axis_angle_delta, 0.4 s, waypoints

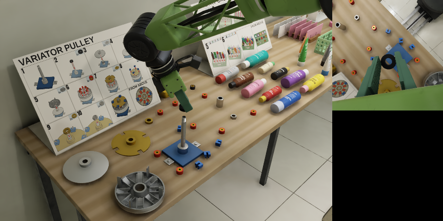R 923 -14 955, -28 -35 -89, -77 64 -1, 31. Base. Camera 486 640 1495, 50 -64 -58, -79 -62 0

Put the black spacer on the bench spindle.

position: -1.3 2.0 -0.3; rotation: -0.58 0.57 -0.59 0.7; gripper: 2.1
base: 0.0 0.0 0.0
